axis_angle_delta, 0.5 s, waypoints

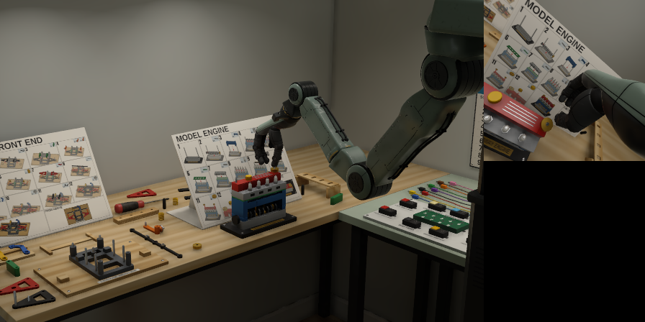R 736 -26 993, 0 0 -100, 100 1 0, 29, tips 21 34 148, 31 82 149, 8 83 150, -13 49 80. Base. Camera -874 1419 1648, 74 -61 -29, -64 -77 0

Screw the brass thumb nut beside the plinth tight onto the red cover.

position: -4.3 1.8 -0.2; rotation: 0.16 -0.06 0.98 1.5; gripper: 3.4; thumb: -0.1 -0.4 0.0; ring: 0.0 -0.1 0.0
base: 0.0 0.0 0.0
